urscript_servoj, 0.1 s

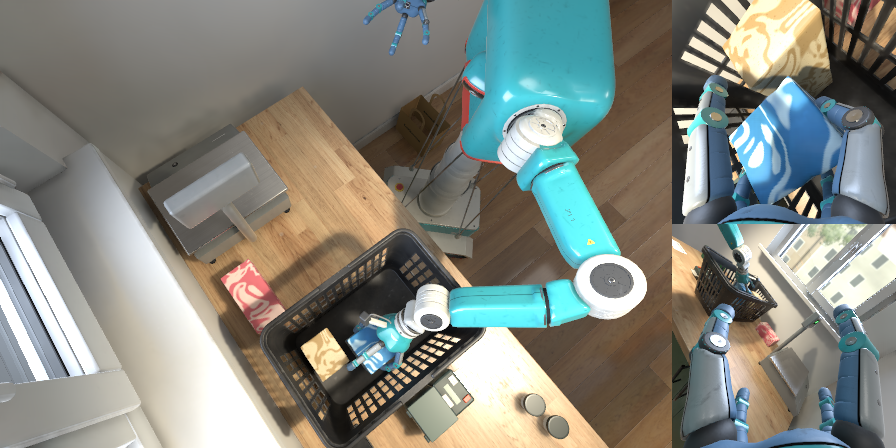R joints 41 26 -23 138 62 -56 99, 343 12 369, 25 97 -7, 97 -25 1, 126, tips 0 -73 123, 72 0 123, 0 72 123, -72 0 123. L joints 95 130 -122 110 -120 40 -29, 298 722 160, 44 44 -78, 70 -71 0, 83, tips 0 51 123, 79 0 121, 0 -45 123, -76 0 122. Torso joints 548. Camera 382 718 1084, 4 -29 -96, -99 -14 0
servoj([0.7152, 0.4516, -0.3966, 2.4091, 1.0747, -0.9839, 1.7325]) # right
rq_move(0) # right
set_thumb([0.000, -0.073, 0.123]) # right
set_index([0.072, 0.000, 0.123]) # right
set_middle([0.000, 0.072, 0.123]) # right
set_ring([-0.072, 0.000, 0.123]) # right
servoj([1.6586, 2.2700, -2.1296, 1.9262, -2.0907, 0.6942, -0.5097]) # left
rq_move(87) # left
set_thumb([0.000, 0.051, 0.123]) # left
set_index([0.079, 0.000, 0.121]) # left
set_middle([0.000, -0.045, 0.123]) # left
set_ring([-0.076, 0.000, 0.122]) # left
set_torso([0.548])

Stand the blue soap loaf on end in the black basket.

servoj([0.7148, 0.4522, -0.3959, 2.4100, 1.0752, -0.9839, 1.7327]) # right
servoj([1.6582, 2.2770, -2.1277, 1.9318, -2.0946, 0.6962, -0.5091]) # left
rq_move(27) # left
set_thumb([0.000, 0.066, 0.122]) # left
set_middle([0.000, -0.065, 0.121]) # left
